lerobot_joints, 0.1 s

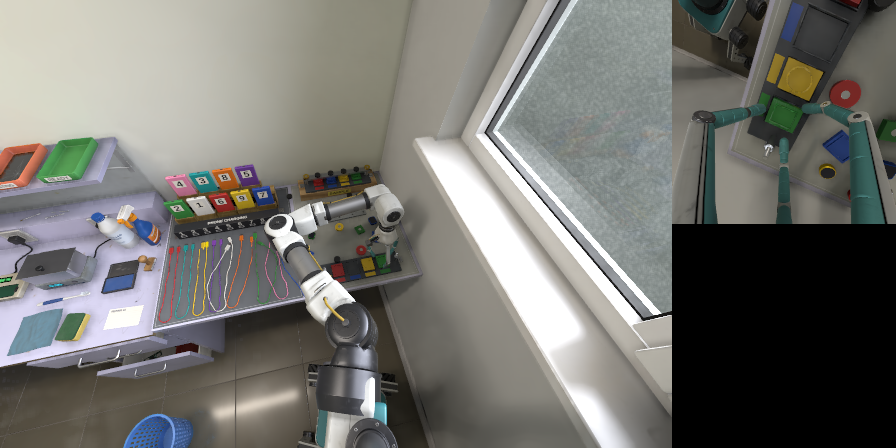R joints 80 44 100 113 -87 -94 -79, -63 -567 42, -8 11 -99, 18 -97 -13, 63, tips 0 -38 200, 33 19 200, -32 19 199. Torso joints 264. Base. Head -84 56. Camera 81 -82 996, 6 -55 -83, -99 -11 0
{"j1.pos": 80.0, "j2.pos": 43.7, "j3.pos": 100.1, "j4.pos": 113.5, "j5.pos": -87.1, "j6.pos": -94.0, "j7.pos": -79.2, "grip.pos": 36, "thumb_x.pos": 0.0, "thumb_y.pos": -38.1, "thumb_z.pos": 199.6, "index_x.pos": 33.1, "index_y.pos": 18.7, "index_z.pos": 199.8, "middle_x.pos": -32.3, "middle_y.pos": 18.8, "middle_z.pos": 199.3, "t1.pos": 264.3, "forward.pos": 0.0, "left.pos": 0.0, "turn_left.pos": 0.0, "pan.pos": -83.8, "tilt.pos": 56.0}

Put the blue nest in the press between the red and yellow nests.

{"j1.pos": 82.1, "j2.pos": 45.2, "j3.pos": 94.6, "j4.pos": 111.4, "j5.pos": -89.1, "j6.pos": -97.3, "j7.pos": -46.6, "grip.pos": 36, "thumb_x.pos": 0.0, "thumb_y.pos": -38.2, "thumb_z.pos": 199.6, "index_x.pos": 33.5, "index_y.pos": 18.8, "index_z.pos": 199.9, "middle_x.pos": -32.7, "middle_y.pos": 18.9, "middle_z.pos": 199.4, "t1.pos": 264.3, "forward.pos": 0.0, "left.pos": 0.1, "turn_left.pos": 0.0, "pan.pos": -83.7, "tilt.pos": 56.0}
